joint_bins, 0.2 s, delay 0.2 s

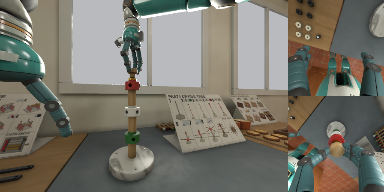R joints 127 52 -98 63 -58 100 -91, 528 -194 357, 0 0 -100, 59 -81 0, 29, tips 0 -22 145, 12 24 146, -12 24 146. L joints 100 47 -71 102 -78 93 -13, 418 64 192, -1 0 -100, 0 -100 0, 126, tips 0 75 145, 12 -74 147, -12 -74 147. Torso joints 485. Base. Head -31 0. Camera 186 -45 255, 86 -51 0, -51 -86 0

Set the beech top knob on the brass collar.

139 128 111 132 138 121 212 29 128 128 128 128 128 128 128 128 128 130 129 129 130 128 129 129 255 128 128 128 128 128 128 128 128 128 127 128 128 128 128 128
